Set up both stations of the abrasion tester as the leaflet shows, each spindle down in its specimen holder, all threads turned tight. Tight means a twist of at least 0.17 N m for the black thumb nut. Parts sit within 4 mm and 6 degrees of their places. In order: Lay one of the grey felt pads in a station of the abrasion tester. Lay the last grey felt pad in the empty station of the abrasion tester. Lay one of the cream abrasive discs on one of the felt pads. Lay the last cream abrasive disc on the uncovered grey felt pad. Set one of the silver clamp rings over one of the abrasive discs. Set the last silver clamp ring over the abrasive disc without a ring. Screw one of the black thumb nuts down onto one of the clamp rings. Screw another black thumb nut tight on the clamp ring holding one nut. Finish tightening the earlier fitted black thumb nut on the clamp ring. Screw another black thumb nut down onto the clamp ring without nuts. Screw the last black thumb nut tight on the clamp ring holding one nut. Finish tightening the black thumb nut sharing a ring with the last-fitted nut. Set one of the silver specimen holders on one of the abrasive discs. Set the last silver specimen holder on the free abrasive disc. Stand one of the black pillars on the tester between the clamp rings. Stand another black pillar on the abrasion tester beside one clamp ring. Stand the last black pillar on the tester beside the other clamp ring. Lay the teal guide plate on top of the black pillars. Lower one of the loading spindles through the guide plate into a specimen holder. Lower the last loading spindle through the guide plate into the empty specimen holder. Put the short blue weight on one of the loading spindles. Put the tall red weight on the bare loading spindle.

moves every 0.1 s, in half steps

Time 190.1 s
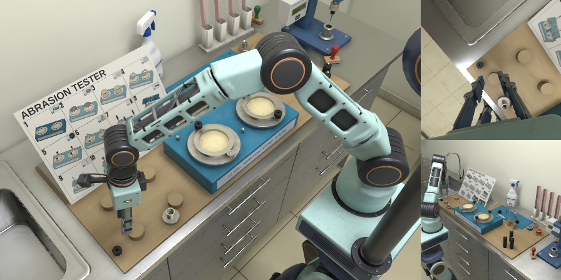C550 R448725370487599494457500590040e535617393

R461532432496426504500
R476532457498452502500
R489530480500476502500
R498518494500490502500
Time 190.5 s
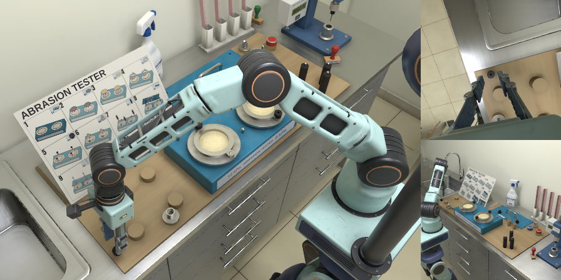C550 R443732362489599490431500573040e527626394

R500506500
hold
hold
hold
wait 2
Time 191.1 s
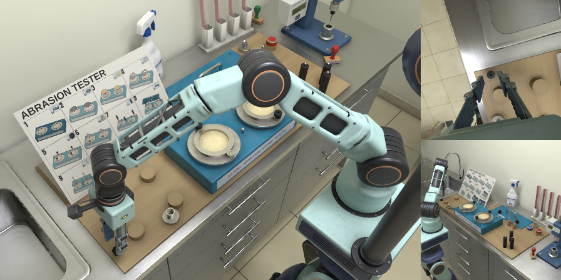C550 R443732362488599489431500572040e527626394

R498518496
R496534494
R496540496
R498532500
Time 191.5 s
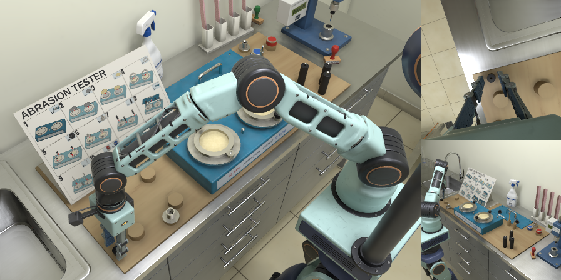C550 R442738361489599489431500572040e525629393

R500526500
R500518500
R500510500
hold
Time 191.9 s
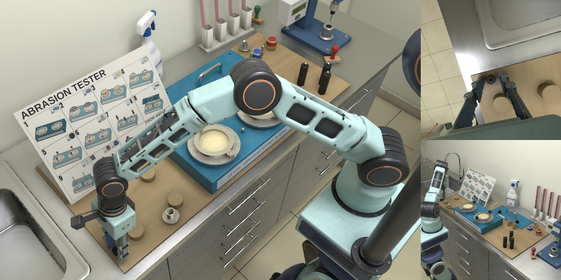C550 R443742361488599489431500572040e524631393

hold
R500500500500500500460
hold
hold
hold
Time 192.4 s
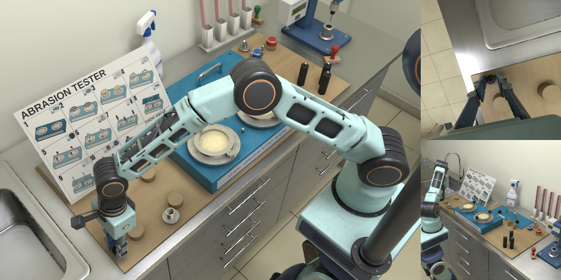C550 R442742361488599489431500573024e524631393

hold
hold
hold
hold
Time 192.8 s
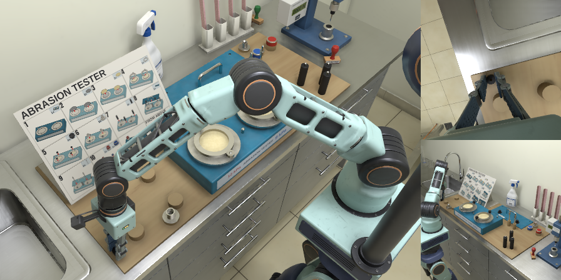C550 R442742361488599489431500573023e524631393

R502476502500496500500
R510454506500492500500
R531440525500484500500
R552444544498472498500
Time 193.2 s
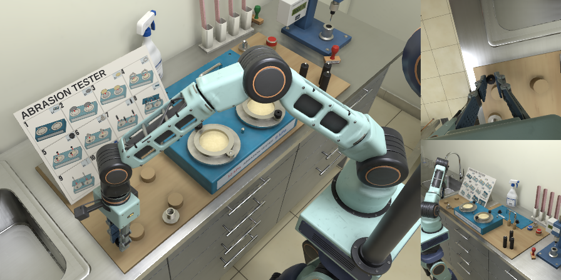C550 R447732365489599489425499566023e528626396

R568454559498464498500
R575466565500458498500
R579472565500454498500
R579472567500450498500
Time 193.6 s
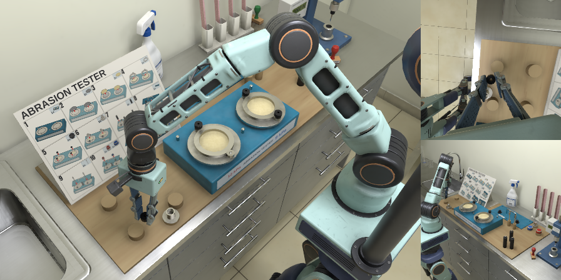C550 R463725379493599486408499539023e540615408

R579474567498448498500
R579474567498446498500
R577474567500444498500
R579474567500444498500e561474527
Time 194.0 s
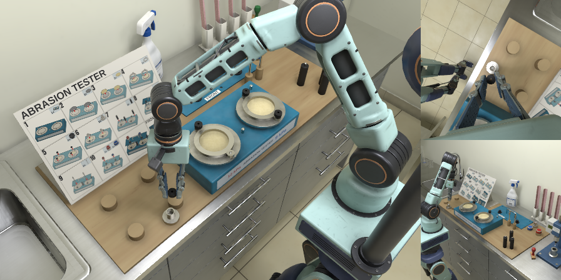C550 R480719394500599484400499499023e554608418

R579474567500444498500
R579474565500446498500
R577474567500448498500
R579474567500450500500
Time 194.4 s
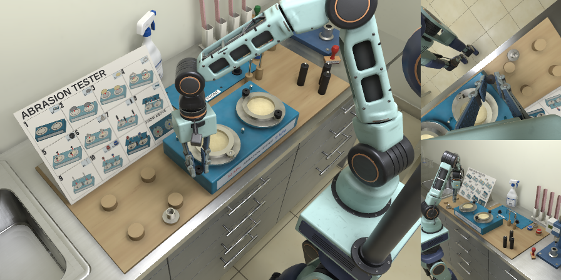C550 R498713408506599486408500460023e568602422

R579474567500454500500
R579476567500458498500
R571482563500466498500
R562490555500472498500
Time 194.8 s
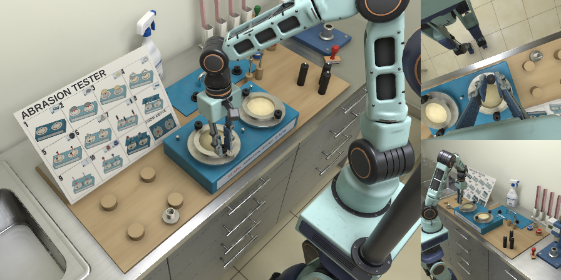C550 R514709422509599488423499436023e582597420

R541508536500482498500
R517522515500492498500
R504518504
hold
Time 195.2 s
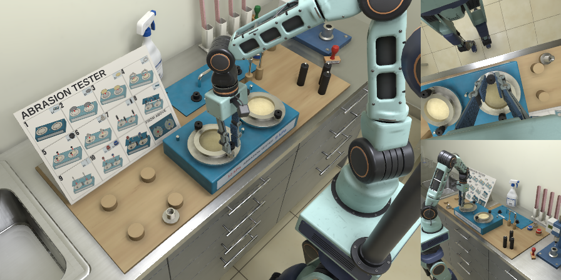C550 R518712425511599489427500431023e584597421

hold
hold
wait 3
R500502502
R500504502
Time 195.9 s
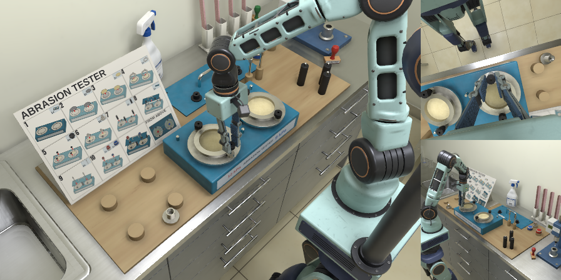C550 R518712425511599489427500431023e584597421

R498508500
R498512500
R500514500
R500512500
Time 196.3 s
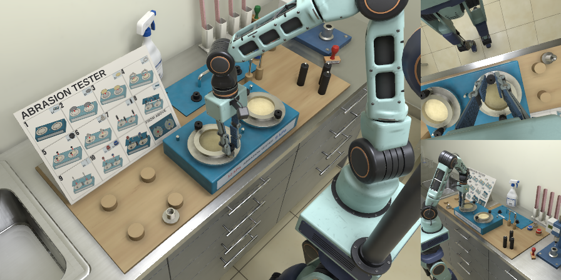C550 R518714426511599489427500431023e583598423

R500508498
hold
hold
R500496500
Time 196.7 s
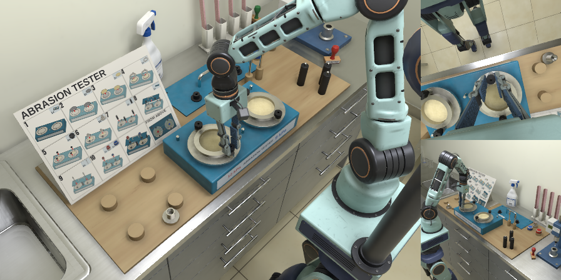C550 R518714426511599489427500431023e583598423

R500486500
R500486500
hold
hold
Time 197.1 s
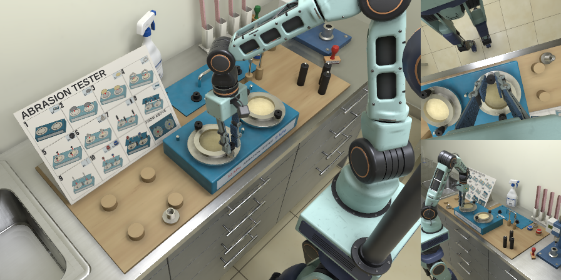C550 R518713426511599489427500431023e584597422

R500500500
hold
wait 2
R500500500500498500500
R502500498
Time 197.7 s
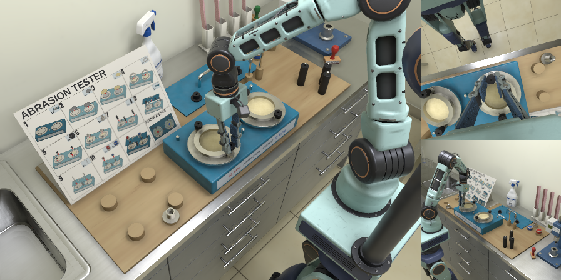C550 R518713426511599489428500431023e584597422

R502504498
R500510500
R500514500
R500512500
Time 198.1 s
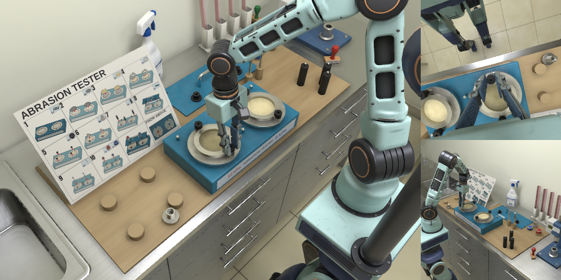C550 R518715425511599489428500431023e583598422

R500506500
hold
hold
R500500500500500500517
hold
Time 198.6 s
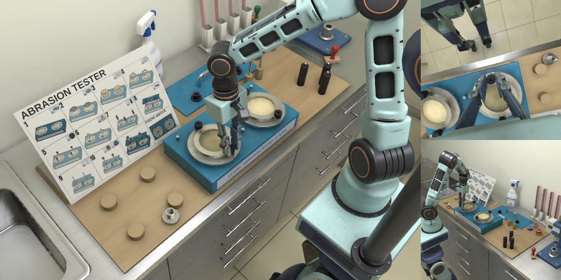C550 R518715425511599489428500431023e583598423

hold
hold
hold
hold
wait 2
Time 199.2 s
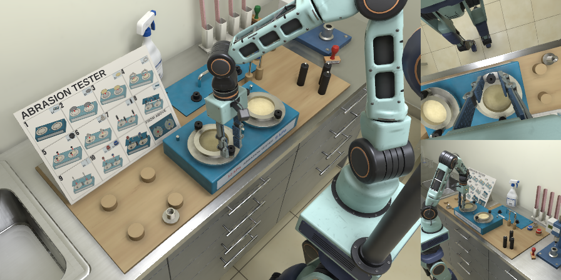C550 R518715425511599489428500431040e583598423

R500500500510490510500
R502502498519478521500
R504500494515474519500
R502500498508476510500
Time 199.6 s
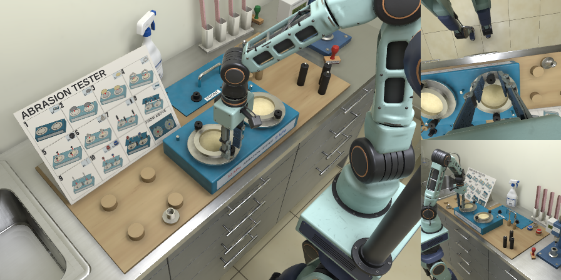C550 R518715425501600499439500421040e587594414

R498500502502484502500
hold
R500500498500500500500
R500500500
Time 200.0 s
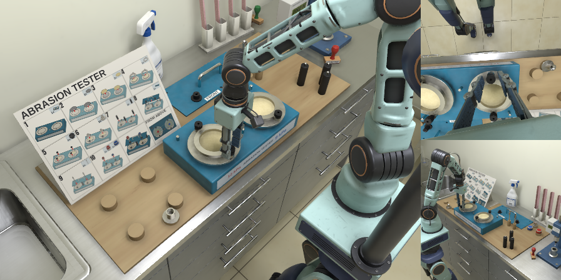C550 R518715425500600500443500418040e588594413

hold
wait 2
R500500502
R498500502500500500460
hold
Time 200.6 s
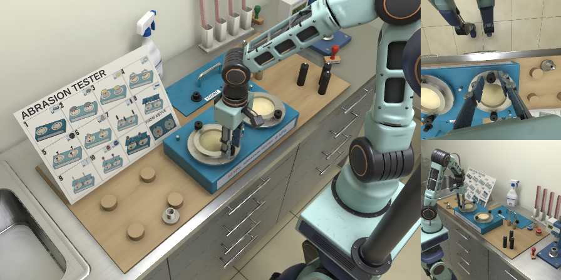C550 R518715425500600500443500418040e588594413

hold
hold
hold
hold
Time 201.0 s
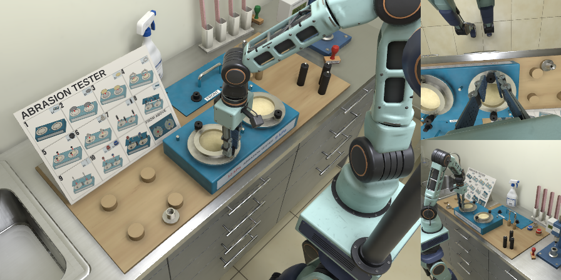C550 R518715425500600500443500418024e588594413

hold
hold
R500502500500548500500
R500504500500598500500
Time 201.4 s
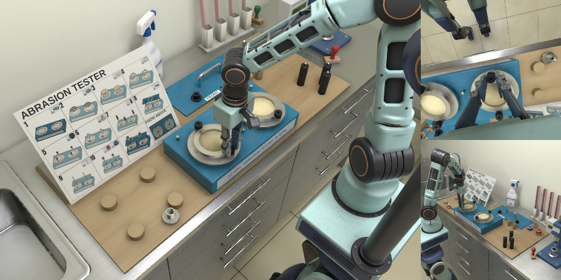C550 R518715425500600500425500434024e588593412

R500504500500616500500
R500506500500616500500
R500506500500618498500
R500506500500620498500
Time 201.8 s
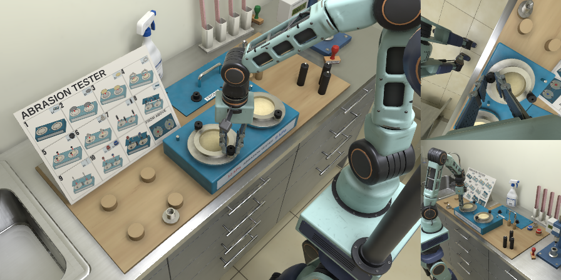C550 R518715425500600500401500516024e586592408

R500506498502618498500
R500506500502618498500
R500506500500618498500
R500506500500618500500
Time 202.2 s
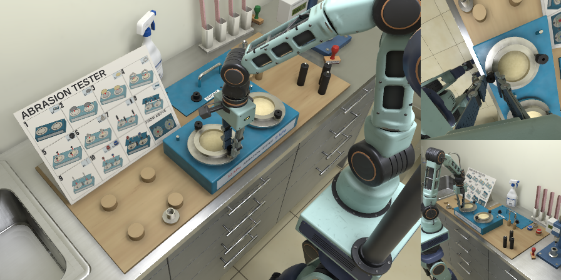C550 R518715425500600500449500586024e585592404

R500506500500618498500
R498506500500618498500
R500508500500618500500
R500508500500618500500
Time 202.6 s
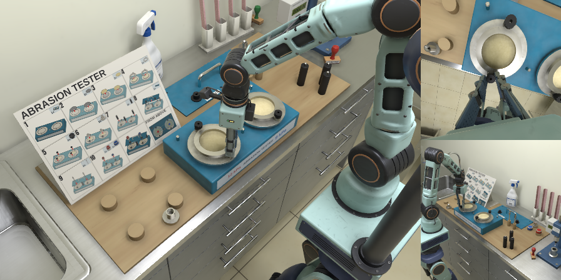C550 R518715425500600500534500594024e584592402

R500508500500618498500
R500508500500618498500
R500508502500618500500
R500508502502618500500
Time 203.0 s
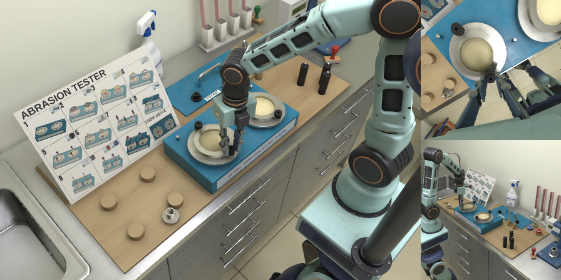C550 R518715425500600500594501534024e583592401

R500508502502618498500
R500508502500618498500
R500508502500620498500
R500508502500618498500
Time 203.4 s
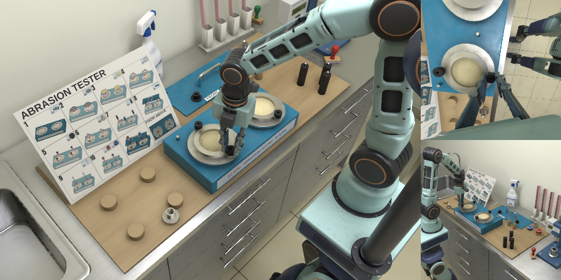C550 R518715425499600500586500449024e582592399

R500508502502616498500
R500508500502616498500
R502508500500618498500
R502508500500612498500
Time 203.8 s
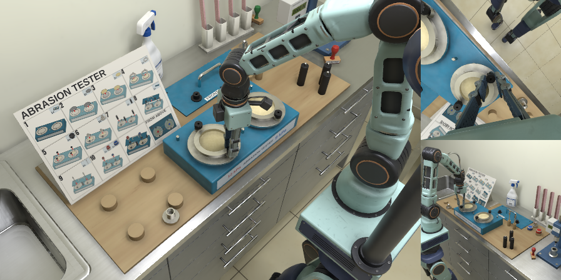C550 R518715425500600500517500401024e582592398

R502508500500578498500
R502508500500538498500
R502508500500520500500
R502508500500516500500
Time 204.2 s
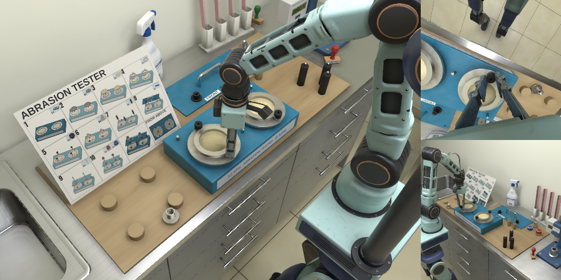C550 R518715425499600500487500401024e582592398

R502508500500516498500
R502508500500516498500
R502508500500516498500
R502508500500516500500
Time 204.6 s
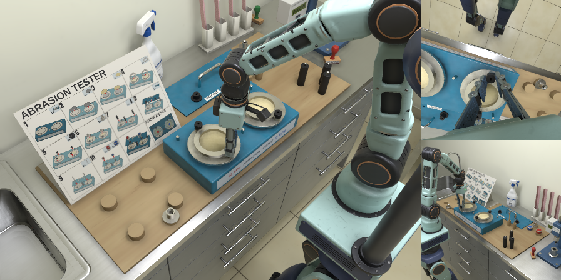C550 R518715425500600500475500403023e581592398

R502508500500516498500e490500492
R502508500500514498500e483502479
R502508500500516498500e479502471
R502508500500516498500e479502469
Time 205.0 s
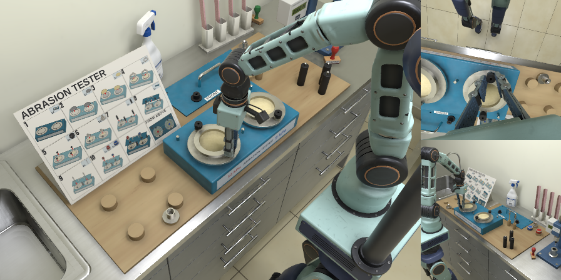C550 R518715425500600500464500407023e579592394

R502508500500516498500e479504469
R502508500500516498500e479504469
R502508500500512498500e483504473
Re489502486
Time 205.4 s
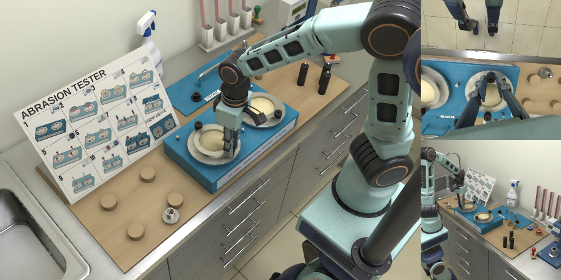C550 R518715425500600500455499411023e576592388

hold
hold
R502506500500450500510
R502506500500402500509
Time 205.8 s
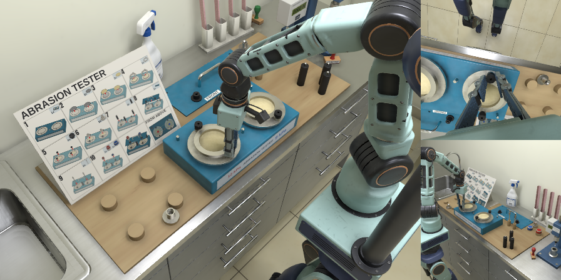C550 R518716425500600500478500402028e577592388

R502506500500382500500
R500502500500382500500
R500500500500382500500
R500498500498384500500
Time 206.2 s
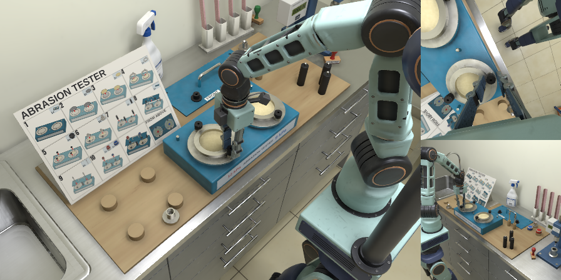C550 R518716425500600500561500421033e577592390

R500498500498384500500
R500500500500382500500
R500500500500380500500
R500500500498382500500
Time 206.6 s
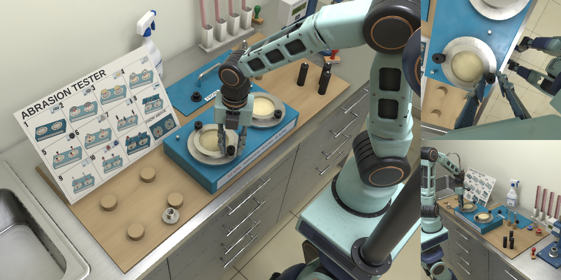C550 R518716425500600500600500497033e578592391

R500500500498382500500
R500500500498384500500
R500500500500382500500
R500500500500382502500
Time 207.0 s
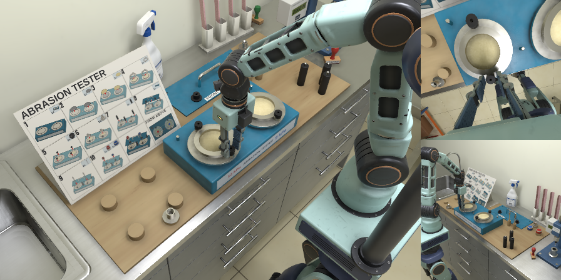C550 R518716425500600500566500575033e579592393

R500500500498382500500
R500500500498382500500
R500500500500382500500
R500500500500382500500
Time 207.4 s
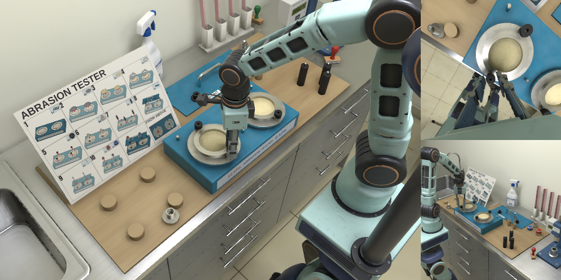C550 R518716425500600500483500599033e580592394

R500500500498384500500e498500498
R500500500498382500500
R500500500500384500500
R500498500500382500500
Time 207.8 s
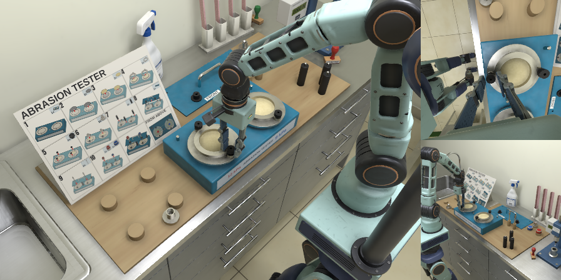C550 R518716425500600500414500551033e580592394

R500500500498382500500
R500500500498382502500
R500500500498382502500
R500498500500382500500
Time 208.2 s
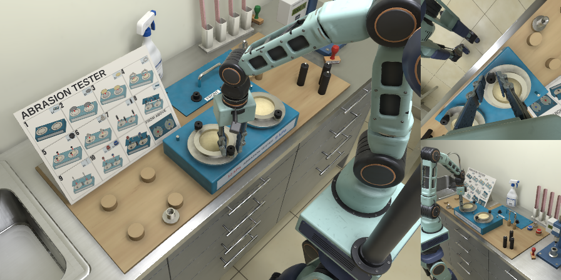C550 R518716425500600500406500465033e580592395

R500500500500382500500
R500500500500390500500
R500500500500432500500
R500500500500474500500
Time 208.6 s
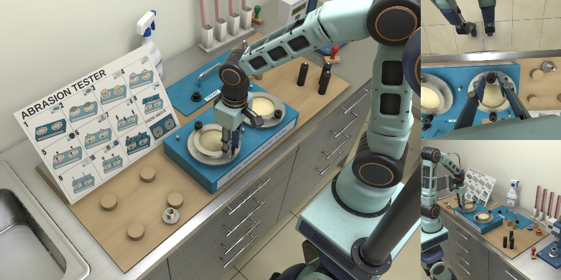C550 R518716425500600500445500416033e581592396

hold
hold
R500500500500502500486
hold
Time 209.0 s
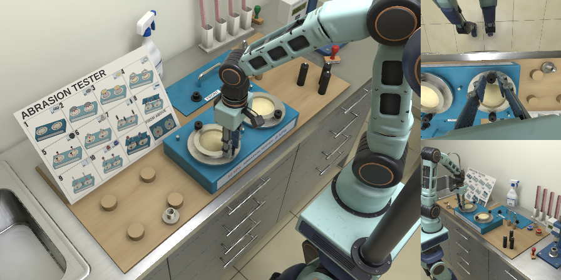C550 R518716425500600500445500416026e581592396

hold
hold
R500500500500508500500
R500500500500548500494
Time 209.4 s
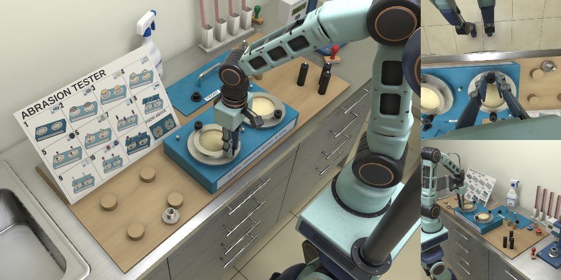C550 R518716425500600500440500420023e581592396

R500500500500592500500
R500500500500614500500
R500500500500618500500
R500500500502618500500
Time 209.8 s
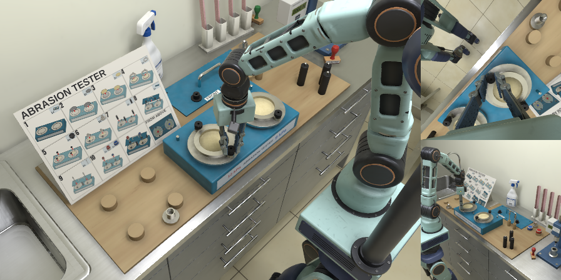C550 R518716425500600500400500491022e580592396

R500500500502618500500
R500500500502618500500
R500500502500616498500
R500500502500620498500
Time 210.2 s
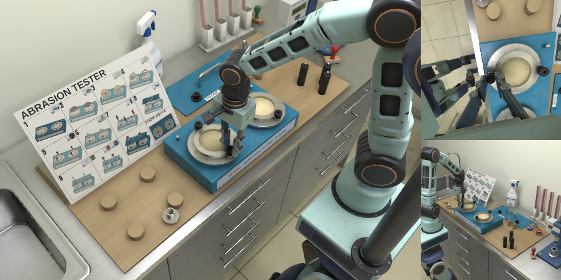C550 R518716425500600500429500571022e580592395

R500500500500618498500e494500490
R500500500502618498500
R500500500502616498500
R500500502500616500500
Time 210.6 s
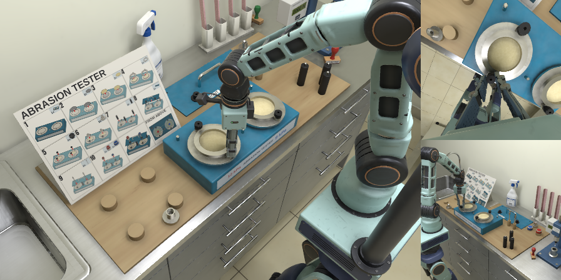C550 R518716425500600500510500600022e579592393

R502500502500618500500
R500500500502620500500
R500500500502618500500
R500500500502618500500
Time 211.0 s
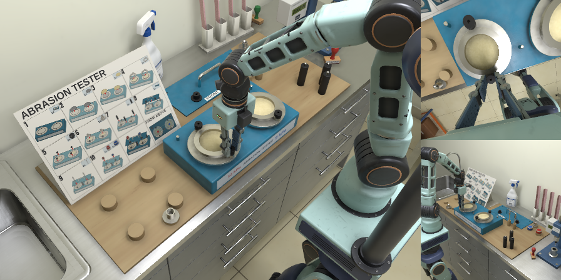C550 R518716425500600500584500555022e579592392

R500500500502616498500
R500500500502618498500
R500500500502618498500
R500500500502616498500
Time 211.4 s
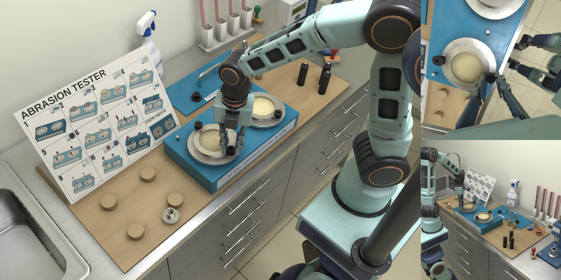C550 R518716425500600500596500471022e578592391

R500500500502618498500e493500488
R500500500500620500500
R500500500500618500500
R500500500502618498500
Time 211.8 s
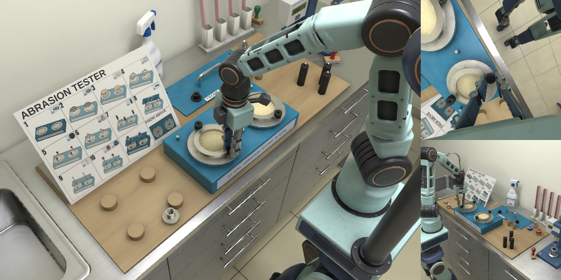C550 R518716425500600500537500407022e577592390

R500500500502616498500
R500500500500616500500
R500500502502610500500
R500500502502570500500
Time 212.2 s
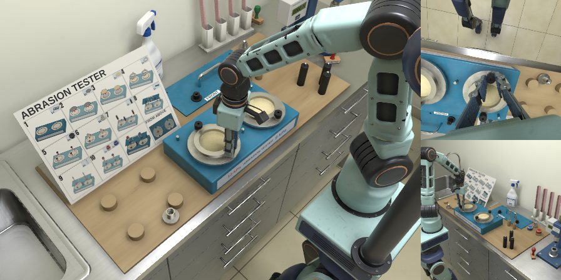C550 R518716425500600500459500409022e576592388

hold
R500500502500504500500
hold
hold
